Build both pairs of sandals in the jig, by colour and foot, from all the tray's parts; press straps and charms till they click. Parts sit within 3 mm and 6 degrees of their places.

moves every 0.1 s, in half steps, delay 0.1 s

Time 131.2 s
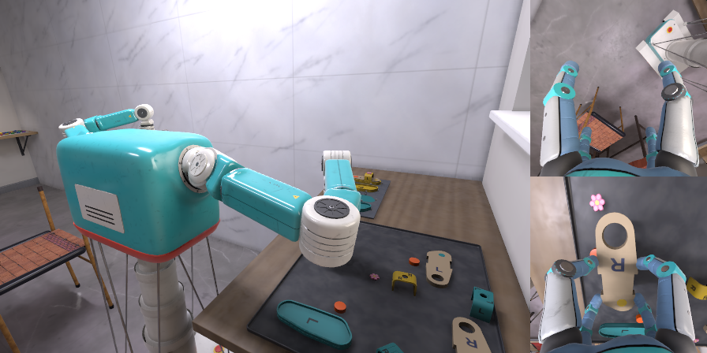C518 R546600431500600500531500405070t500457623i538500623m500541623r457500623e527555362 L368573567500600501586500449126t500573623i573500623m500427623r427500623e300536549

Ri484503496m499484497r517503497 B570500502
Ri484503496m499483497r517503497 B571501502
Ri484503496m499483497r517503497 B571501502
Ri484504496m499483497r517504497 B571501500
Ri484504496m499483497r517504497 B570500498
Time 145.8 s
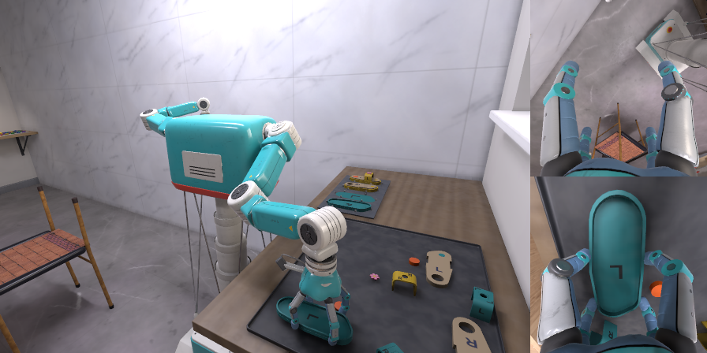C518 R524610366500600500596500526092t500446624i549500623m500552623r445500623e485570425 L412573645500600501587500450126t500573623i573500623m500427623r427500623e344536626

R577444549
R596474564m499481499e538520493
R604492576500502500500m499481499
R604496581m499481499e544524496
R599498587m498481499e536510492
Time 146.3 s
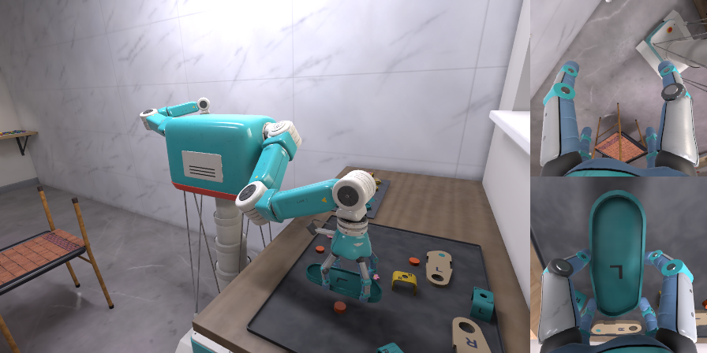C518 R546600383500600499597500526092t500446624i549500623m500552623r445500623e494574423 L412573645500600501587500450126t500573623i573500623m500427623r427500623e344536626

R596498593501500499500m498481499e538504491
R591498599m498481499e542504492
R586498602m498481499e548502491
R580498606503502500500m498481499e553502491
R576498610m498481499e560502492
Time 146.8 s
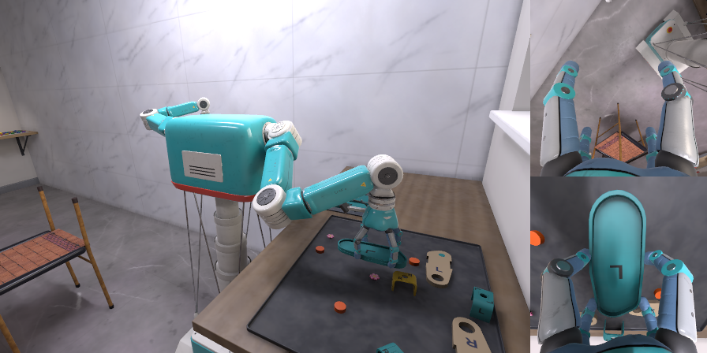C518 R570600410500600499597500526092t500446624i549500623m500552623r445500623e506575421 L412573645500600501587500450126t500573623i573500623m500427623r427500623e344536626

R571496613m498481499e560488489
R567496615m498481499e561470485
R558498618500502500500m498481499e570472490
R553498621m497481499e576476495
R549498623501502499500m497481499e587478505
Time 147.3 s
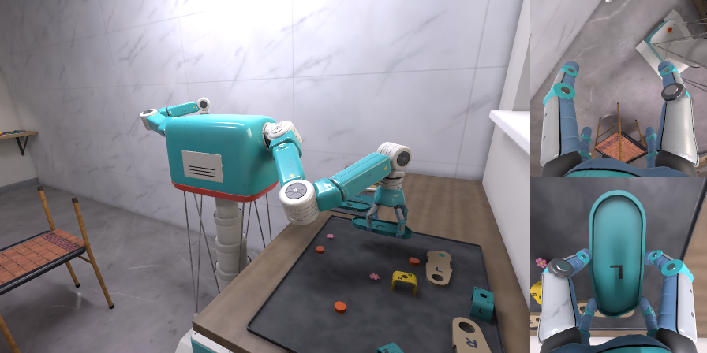C518 R586600438500600499597501525092t500446624i549500623m500552623r445500623e521570419 L412573645500600501587500450126t500573623i573500623m500427623r427500623e344536626

R543498626m497481499e594484514
R535498627m497481499e595474517
R529496630m497481499e599474526
R524496630m497481499e601474536
R519498632m497481499e603460543
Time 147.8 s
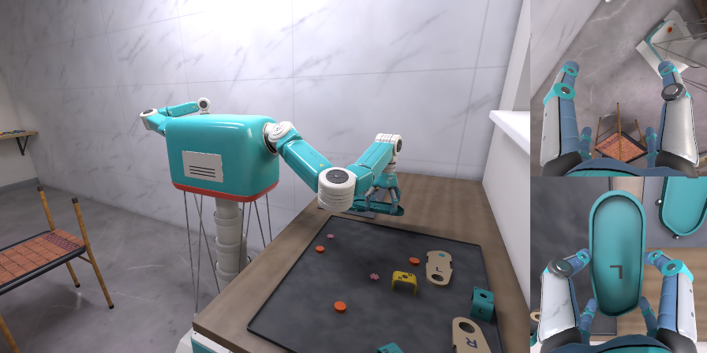C518 R595600473500600499597500524092t500446624i549500623m500552623r445500623e546564424 L412573645500600501587500450126t500573623i573500623m500427623r427500623e344536626

R511498633503502500500m497481499e601460555
R503500633i485500499m497481499r520500500
R498514629m496481499
R493530622m496480499
R492540600501502499500t499509500i487500499m496480499e564480573
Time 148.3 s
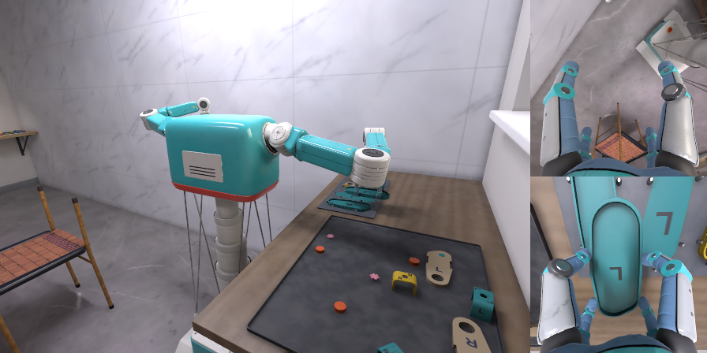C518 R596603512500600500597500523093t500445624i547500623m500552623r445500623e577552446 L412573645500600501587500450126t500573623i573500623m500427623r427500623e344536626

R492542573t499509500m496480499e543506560
R494530540t499509500m496480499e522514535
R497516519t499509500m496480498
Rt499509500m496480498
R499500501t499509500m496480498
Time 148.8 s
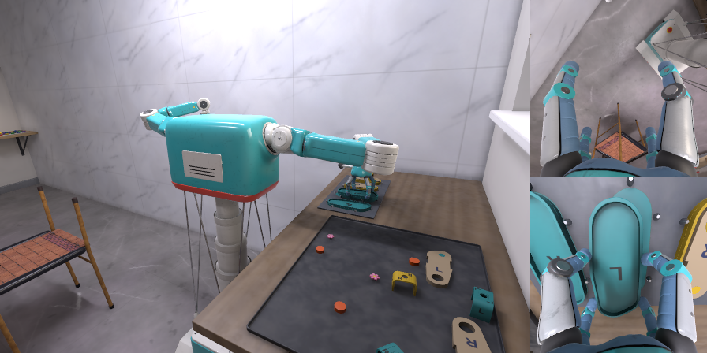C518 R594611526501600500597500523093t500445624i547500623m500552623r445500623e583553454 L412573645500600501587500450126t500573623i573500623m500427623r427500623e344536626

Rt499509500i488500499m496480498
Rt499509500m495480498
Rt499509500m495481498
Rt499509500m495481498
Rt499509500m495480498
Rt499509500m495480498
Rt499509500m495480498
Rt499509500i489500499m495480498
R499498499t499509500m495481498
R497498497t499509500m495481498
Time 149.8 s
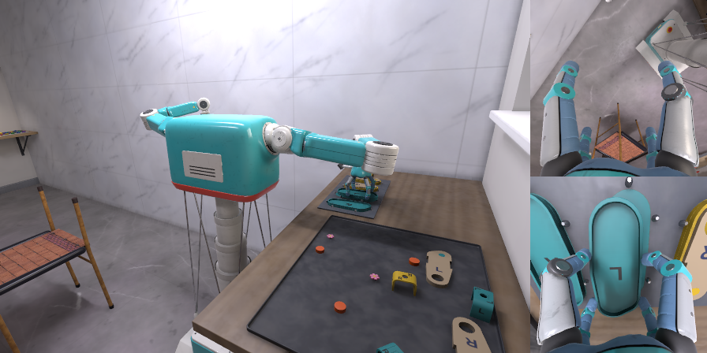C518 R594611526500600500597500523093t500446624i547500623m500552623r445500623e583553454 L412573645500600501587500450126t500573623i573500623m500427623r427500623e344536626

Rt499509500m494481498
Rt499509500m494480498
Rt499509500m494480499
Rt499509500m494480499
R499498504t499509500m494481499
R498498514500502500500t499509500i490500499m494480498
R498498520t499509500m494480498
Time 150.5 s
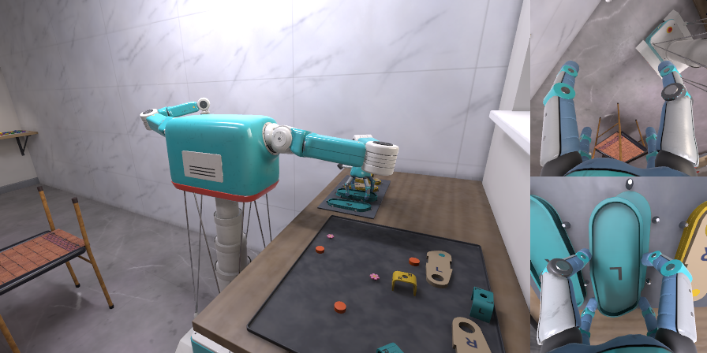C518 R594611527500600500597500523093t500446624i547500623m500552623r445500623e583553455 L412573645500600501587500450126t500573623i573500623m500427623r427500623e344536626

R498500517500502500500t499509500m494480498
R499502513500502500500t499509500m494480498
R499504507t499509500m494480498
R499506501t499509500m493480498
R499508499t499509500m493480498
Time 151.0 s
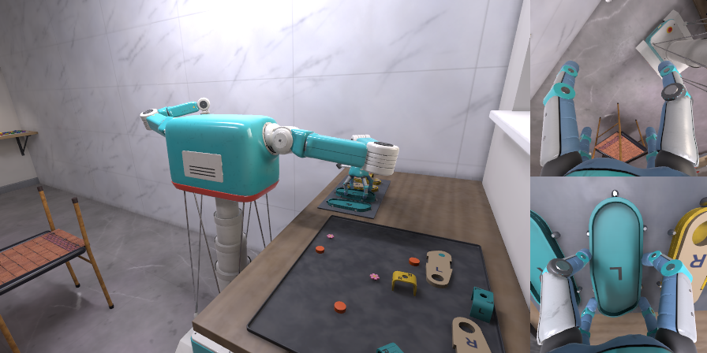C518 R593612530500600500598500521093t500446624i547500623m500552623r445500623e585555458 L412573645500600501587500450126t500573623i573500623m500427623r427500623e344536626

R500508500t499509500m493480498
R500508500t499509500m493480498
Rt499509500m493480498
R499500499t499509500m493480498
Rt499509501m493480499
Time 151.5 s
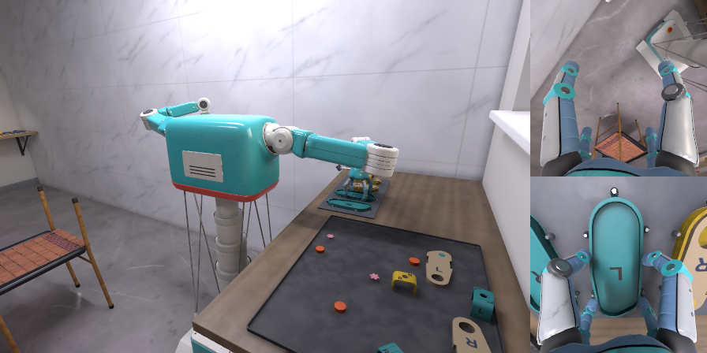C518 R593614530500600500598500521093t500446624i547500623m500552623r445500623e585556458 L412573645500600501587500450126t500573623i573500623m500427623r427500623e344536626

Rt499509501m493480499
Rt499509500m493480499
Rt499509500m493480499
Rt499509500m493480499
Rt499509500m493480499
Rt499509500m493480499
Rt499505500i495500500m497490500r510500500
Rt500500501i499500500m500499500r500500501
R500496500t500498500i501500500m500501500r498500500
Rt500497500i503500500m500503500r497500500
R500486497t500497500i504500500m500504500r497500500
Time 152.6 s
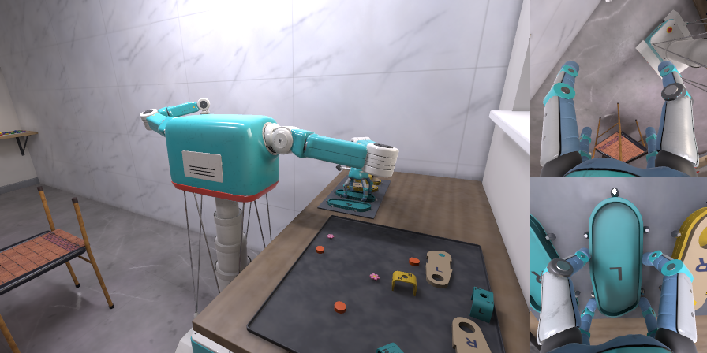C518 R593614530500600500598500521096t500444624i548500623m500554623r443500624e585556459 L412573645500600501587500450126t500573623i573500623m500427623r427500623e344536626

R501464493500498500500t500493499i513500500m500508500r493500500
R501444477500492500500t500488499i519500500m500514500r485500500
R504434453500482500500t500491499i516500500m500511500r490500500
R508446422500470500500r496500500e455502436
R513470392499458501500r502500500
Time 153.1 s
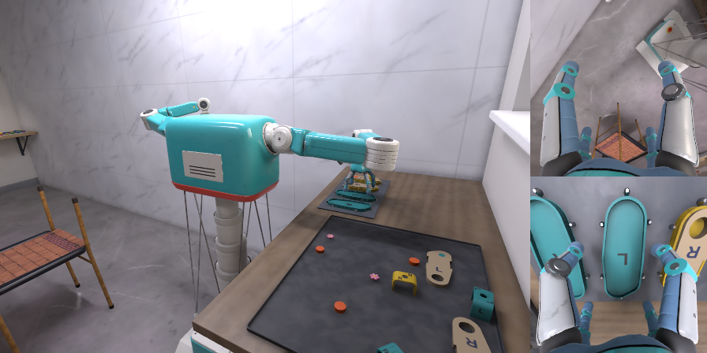C518 R595602523500600500595499530123t500432623i567500623m500568623r430500624e580550449 L412573645500600501587500450126t500573623i573500623m500427623r427500623e344536626

R518490371499452501500
R517496363499448499500
R518498359499446499500
R518500359499446499500
R518500359499446499500
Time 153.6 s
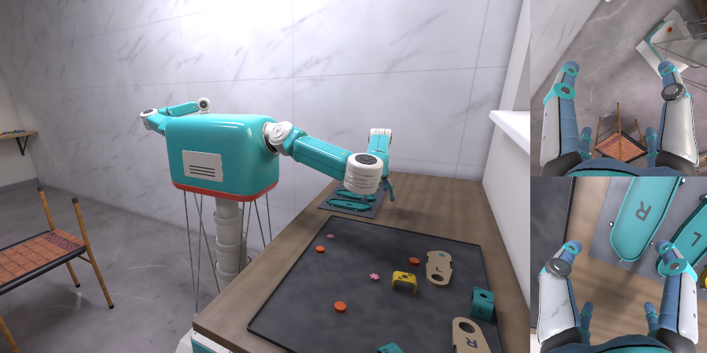C518 R600600489500600500572500570124t500431623i568500623m500569623r432500624e557558428 L412573645500600501587500450126t500573623i573500623m500427623r427500623e344536626

R518500359497446500500
R518500359497446500500
R517498360500446500500
R517498360500446500500e461508487
R517500360497446500500e473506492
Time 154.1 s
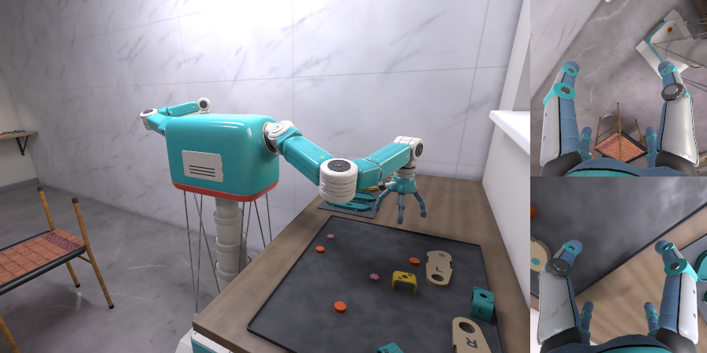C518 R606601454500600501535499594124t500432623i568500623m500569623r432500624e542557420 L412573645500600501587500450126t500573623i573500623m500427623r427500623e344536626

R519500364497446500500e484494494
R517498366499446499500e499496499
R515504383499452499500e507506504
R511512409497464500500
R509514441497476500500
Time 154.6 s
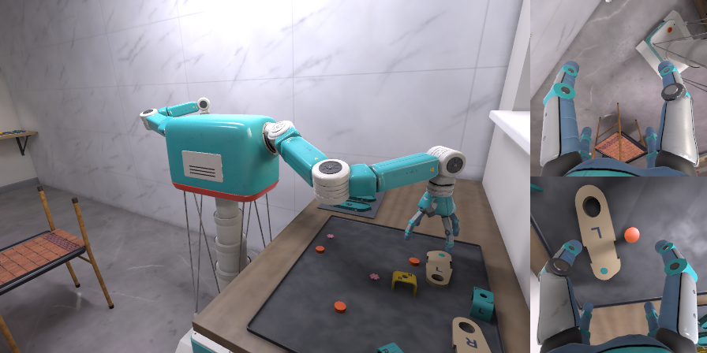C518 R611601419500600501488499599124t500432623i568500623m500569623r432500624e539557419 L412573645500600501587500450126t500573623i573500623m500427623r427500623e344536626

R504510471499486499500
R502506491
R501502499500498500500
R500500500
hold
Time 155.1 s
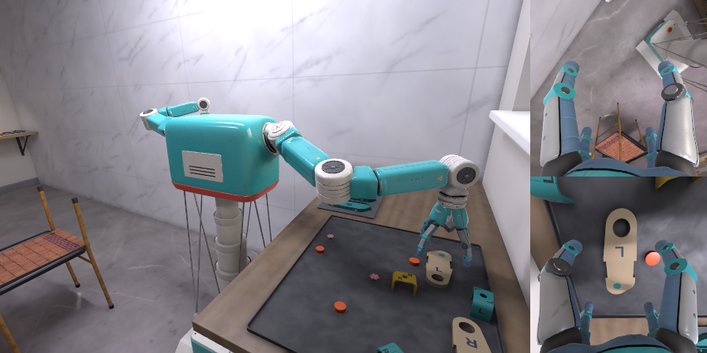C518 R612604410500600500476500597124t500432623i568500623m500569623r432500624e541557420 L412573645500600501587500450126t500573623i573500623m500427623r427500623e344536626

hold
hold
R499518501t500510500i492500500m500491500r507500499
R497538503500502500500t500513500i488500500m500488500r511500499
R497548503t500512500i488500500m500488500r511500499
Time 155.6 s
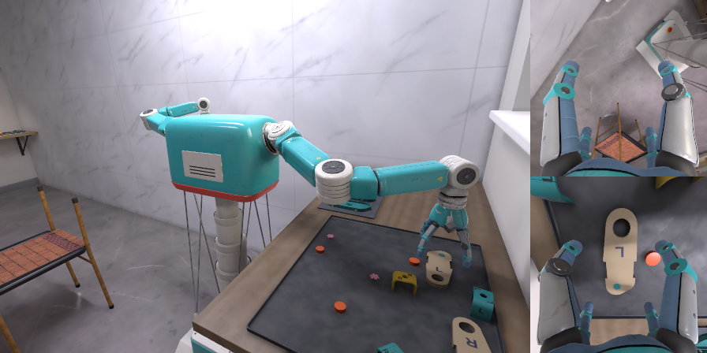C518 R612607411500600500476500597114t500437623i564500623m500564623r436500624e541559420 L412573645500600501587500450126t500573623i573500623m500427623r427500623e344536626

R499544501t500507500i489500500m500489500r511500500
R500532500t500504500i488500500m500488500r512500500
R500518500t500504500i488500500m500488500r513500500
R500508500t500505500i488500500m500488500r512500500
Rt500507500i495500500m500501500r499500500
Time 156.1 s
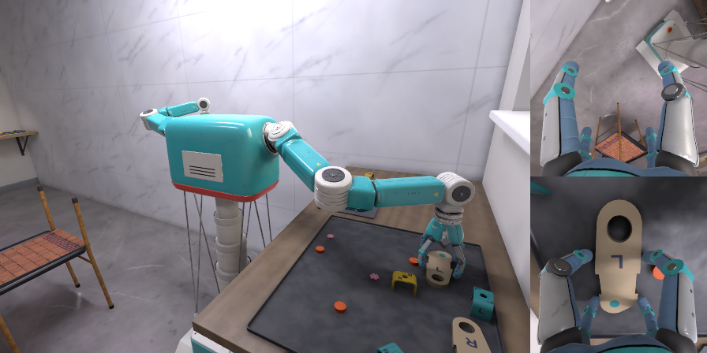C518 R612616411500600500477500597089t500447623i548500623m500549623r451500623e540563421 L412573645500600501587500450126t500573623i573500623m500427623r427500623e344536626

Rt500508500i501500500r499500500
Rt500498500i498500500m500498500r503500500
Rt500500501i491500499m500489499r511500500
Rt500505500i484500498m500482498r517500499
Rt500509499i483500497m500481498r519500498
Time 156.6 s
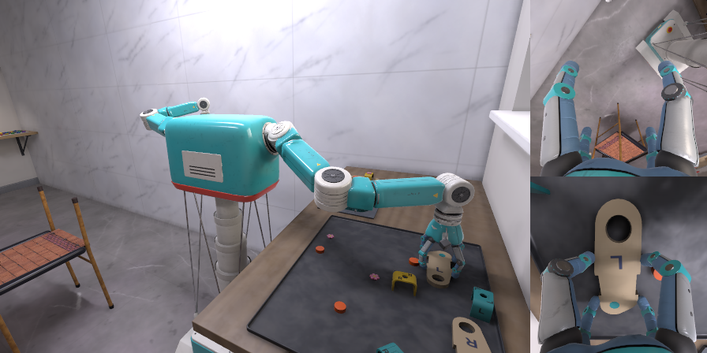C518 R612616411500600500477500597085t500450623i544500623m500548623r451500623e540563421 L412573645500600501587500450126t500573623i573500623m500427623r427500623e344536626

Rt500509499
hold
hold
hold
R499476504
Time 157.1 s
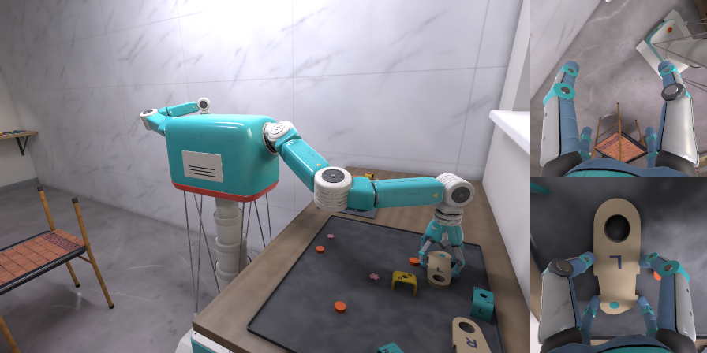C518 R612616411500600500477500597083t500451623i543500623m500547623r451500623e540563421 L412573645500600501587500450126t500573623i573500623m500427623r427500623e344536626

R498450511500504500500
R495430533500514500500
R494424558500524500500
R491446591500536500500
R487474614500544500500
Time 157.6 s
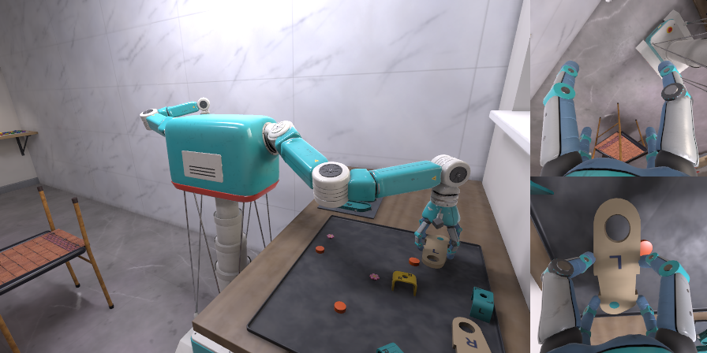C518 R611602420501600500490500599083t500451623i543500623m500547623r451500623e539559419 L412573645500600501587500450126t500573623i573500623m500427623r427500623e344536626

R482490629501550501500
R483496631501554501500i486501498m499483498r518501498
R483498634503554500500i486501498m499483498r518501498
R484498636503554500500i486501498m499483499e539504516
R483498634501554501500i486501498m498483499e551490518
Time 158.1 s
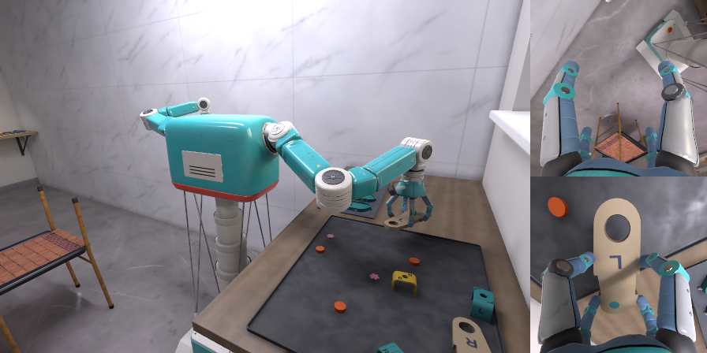C518 R605600455500600500536500593083t500451623i543500623m500547623r451500623e544564423 L412573645500600501587500450126t500573623i573500623m500427623r427500623e344536626

R483498631501554501500i486501498m498483498r518501498e558476519
R484498633503554500500i486501498m498483498r518501498e567476527
R484498636501554499500i486501498m498483498r518501498e577468536
R483498634501554499500i486501498m498483498r518501498e584462547
R484500633503556500500i486501498m498483498r518501498e589460563
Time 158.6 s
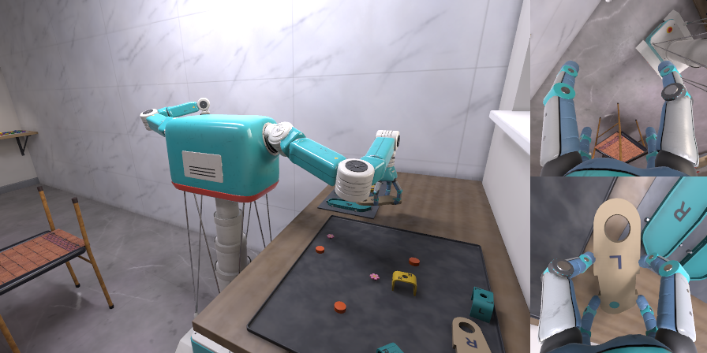C518 R599600491501600499576500565083t500451623i543500623m500547623r451500623e564556433 L412573645500600501587500450126t500573623i573500623m500427623r427500623e344536626

R484512630503554503500i486501498m498483498r518501498
R486524624501550501500i486501498m498483498r518501498
R489534600501542499500i486501498m498483498r518501498e562486571
R492538573503532500500i486501498m498483498r518501498
R495530541503518500500i486501498m498483498r518501498
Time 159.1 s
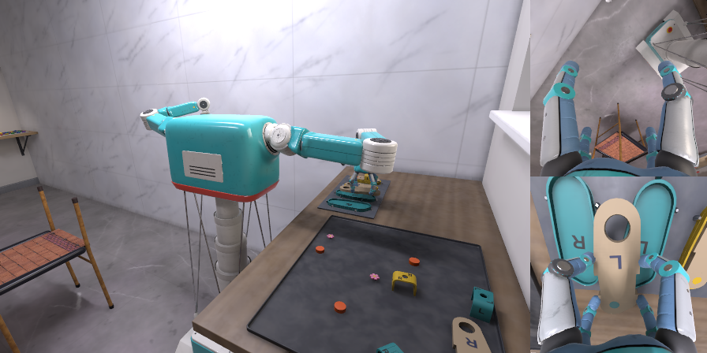C518 R594606522500600499596500527083t500451623i543500623m500547623r451500623e582550453 L412573645500600501587500450126t500573623i573500623m500427623r427500623e344536626

R500516518503508500500i486501498m497483498r518501498
Ri486501498m497483498r518501498
Ri486501498m497483498r518501498
R500498500i486501498m497483498r518501498
Ri486501498m497483498r518501498
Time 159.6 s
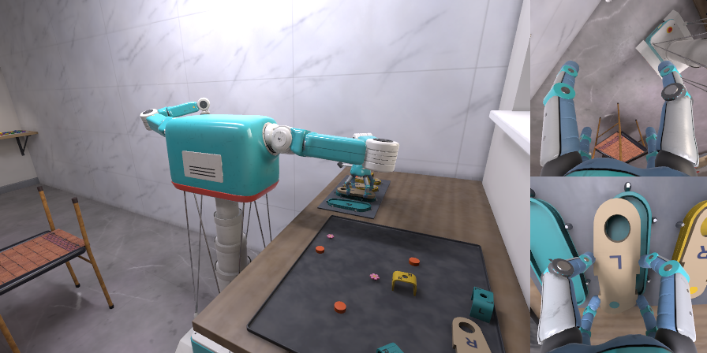C518 R594610526500600500598500521083t500451623i543500623m500547623r451500623e583551455 L412573645500600501587500450126t500573623i573500623m500427623r427500623e344536626

Ri486501498m497483498r518501498
Ri486501498m497483498r518501498
Ri486501498m497483498r518501498
Ri486501498m497483498r518501498
R500498500i486501498m497483498r518501498
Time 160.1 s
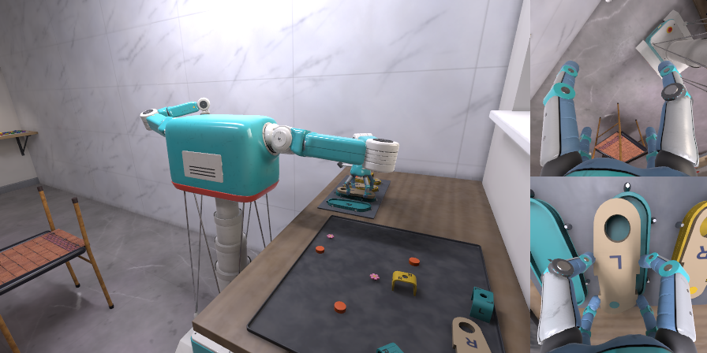C518 R594610526500600500598500522083t500451623i543500623m500547623r451500623e584551455 L412573645500600501587500450126t500573623i573500623m500427623r427500623e344536626

R500498506i486501498m497483498r518501498
R502498513i486501498m497483498r518501498
R504500514i486501498m497483498r518501498
R504502511i487501498m497483498r518501498
R500502506i487501498m497483498r518501498
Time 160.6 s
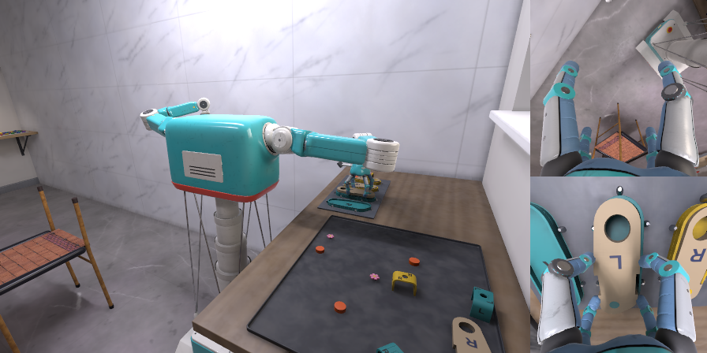C518 R594610529500600500598500522083t500451623i543500623m500547623r451500623e585551457 L412573645500600501587500450126t500573623i573500623m500427623r427500623e344536626

R499502501i487501498m497483498r518501498
R500504500i487501498m497483498r518501498
R500506500i487501498m497483498r518501498
R500506500i487501498m497483498r518501498
R499504499i487501498m496483498r518501498
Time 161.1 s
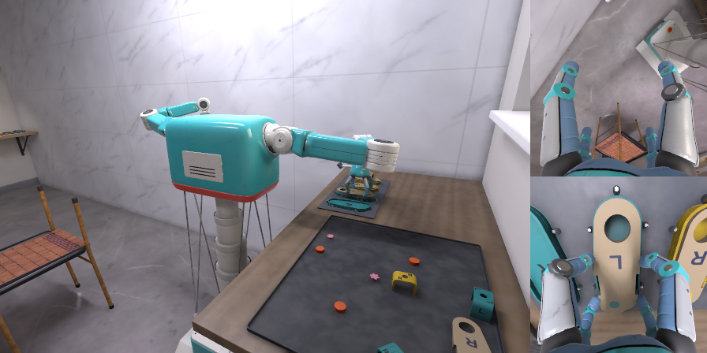C518 R594612530500600500598500522083t500451623i543500623m500547623r451500623e585552458 L412573645500600501587500450126t500573623i573500623m500427623r427500623e344536626

Ri487501498m496483498r518501498
Ri487501498m496483498r518501498
Ri487501499m496483498r518501498
Ri487501499m496483498r518501498
Ri487501499m496483498r518501498
Ri487501498m496483498r518501498
Ri487501498m496483498r518501498
Ri487501498m496483498r518501498
Rt500506500i490501499m497487499r513501499
Rt500502500i497500500m499496500r505500500
Rt500499500i501500500m500501500r499500500
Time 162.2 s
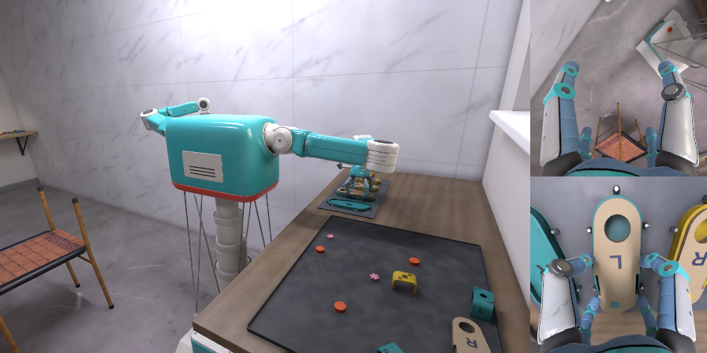C518 R594612530500600500598500522085t500450623i544500623m500549623r450500623e585552458 L412573645500600501587500450126t500573623i573500623m500427623r427500623e344536626

Rt500498500i502500500m500502500r498500500
R500496500t500497500i503500500m500503500r497500500
R500484500t500496500i505500500m500504500r496500500
R500472500t500491500i515500500m500509500r491500500
R499466499t500494500i512500500r493500500
R499466499t500497500m500505500r496500500
R501478499
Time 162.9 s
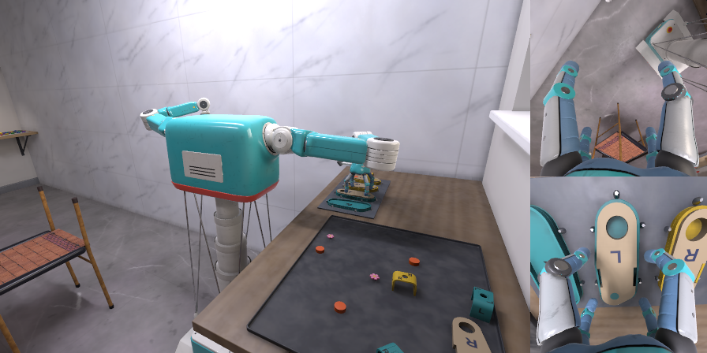C518 R594607530500600500598500522102t500442623i556500623m500557623r442500623e585549458 L412573645500600501587500450126t500573623i573500623m500427623r427500623e344536626

hold
hold
R499498499
R499496499t500505500i496500500m500496500r504500500
R500490497t500506500i495500500m500491500r505500500
R502484489t500505500i495500500m500496500r505500500
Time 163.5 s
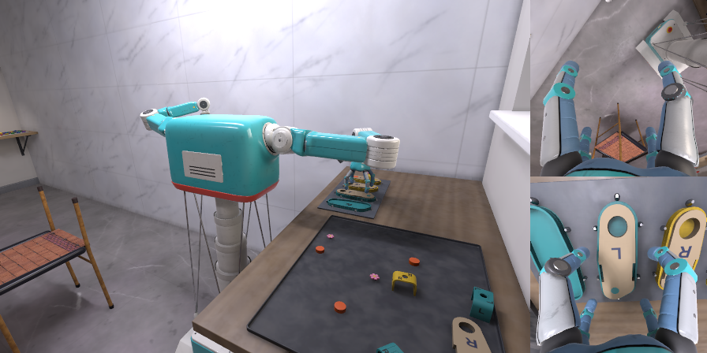C518 R594605530500600500598500522101t500443623i557500623m500557623r442500623e585549457 L412573645500600501587500450126t500573623i573500623m500427623r427500623e344536626

R504480469500504500500i495500500m500496500r505500500
R505478443500508500500i495500500m500496500r505500500
R509486412500512500500t500501500r505500500
R511494387500516500500t500502500i497500500
R511496373499518499500t500503500
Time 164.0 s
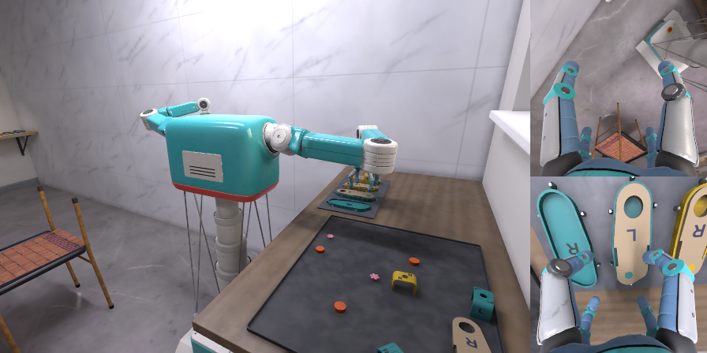C518 R596601518500600501599500516088t500448623i550500623m500549623r450500623e578551447 L412573645500600501587500450126t500573623i573500623m500427623r427500623e344536626

R507496368499518499500t500502500i495500500m500495500r505500500
R503498369499518499500t500506500i489500499m500489499r511500499
R499500368499518501500t500501500i498500500m500498500r502500500
R496498368499518501500i503500500m500504500r497500500
R492498370499518499500
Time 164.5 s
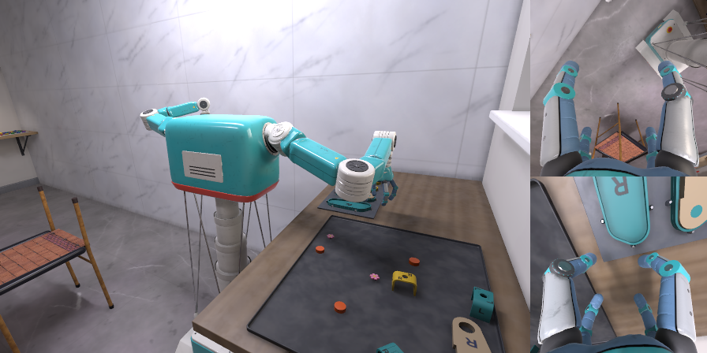C518 R599601483500600501600500499075t500453623i542500623m500542623r458500623e554561427 L412573645500600501587500450126t500573623i573500623m500427623r427500623e344536626

R488498369499518499500
R484498371500518500500
R479500372499518501500
R475500374497518500500
R471498373499518499500
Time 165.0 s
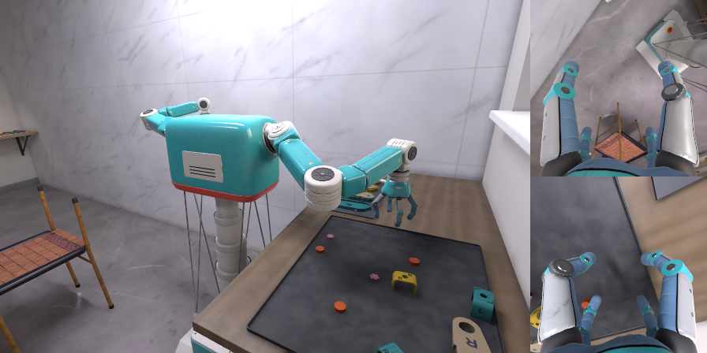C518 R596601444500600500598500481083t500452623i548500623m500548623r452500623e528560417 L412573645500600501587500450126t500573623i573500623m500427623r427500623e344536626

R467498372499518499500e446512498
R464498375500518500500e452512500
R460500379500518500500e459500498
R456498381497518500500e464496498
R454498390497516500500e476510503
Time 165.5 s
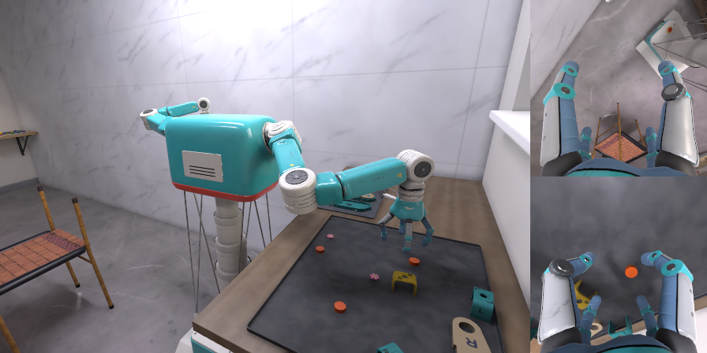C518 R587601410500600501593500464083t500452623i548500623m500548623r452500623e515561416 L412573645500600501587500450126t500573623i573500623m500427623r427500623e344536626

R460506409499514501500e483510504
R470516434500510500500
R482514463500506500500
R492508485
R498502496
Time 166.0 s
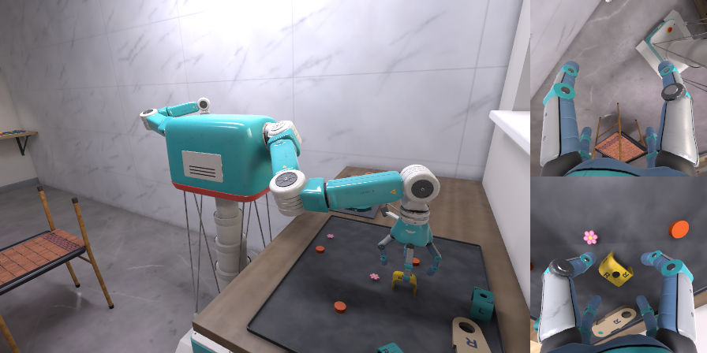C518 R579604392500600501590500456083t500452623i548500623m500548623r452500623e513562416 L412573645500600501587500450126t500573623i573500623m500427623r427500623e344536626

hold
R500498500
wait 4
R501498501
hold
hold
hold
R500514500500496500500t500508500i491500500m500492500r509500500
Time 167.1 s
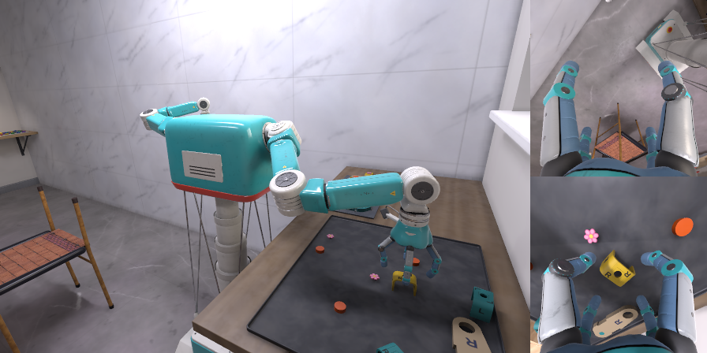C518 R579604392500600500590500456083t500452623i548500623m500548623r452500623e513562416 L412573645500600501587500450126t500573623i573500623m500427623r427500623e344536626

R499530499500494500500t500512500i488500500m500488500r512500500
R499538499500496500500t500512500i488500500m500488500r512500500
R499538499500496500500t500512500i488500500m500488500r512500500
R500526500t500512500i488500500m500488500r512500500
R500514500t500512500i488500500m500488500r512500500
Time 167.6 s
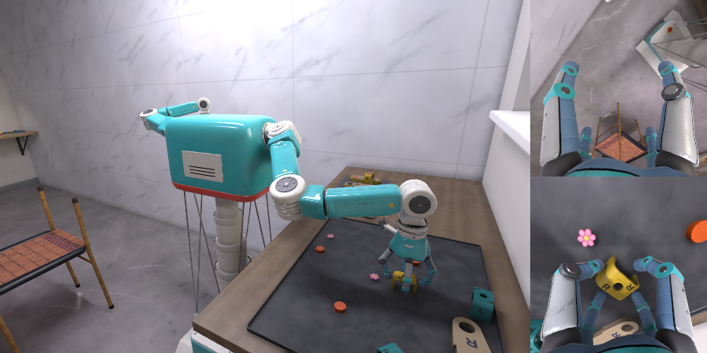C518 R579613391500600501591500459055t500467623i534500623m500535623r466500623e512566417 L412573645500600501587500450126t500573623i573500623m500427623r427500623e344536626

Rt500509500i488500500m500491500r512500500
Rt500506498i494500498m500491497r506500498
R501504499t500512494i488500494m500481492r512500494
Rt500518491i483500489m500473487r517500489
Ri485500492m500474489r514500492
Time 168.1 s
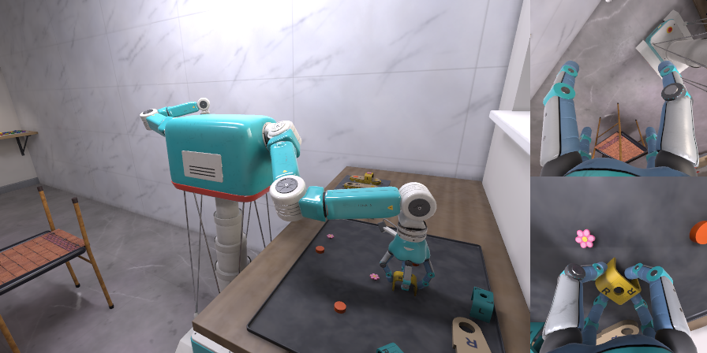C518 R579614391500600500591500459046t500471623i515500618m500530623r485500618e512567418 L412573645500600501587500450126t500573623i573500623m500427623r427500623e344536626

Rt500521492i489500495m500473489r510500496
Rt500520492i495500499r506500499
hold
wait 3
R500476503
R504452511500498500500
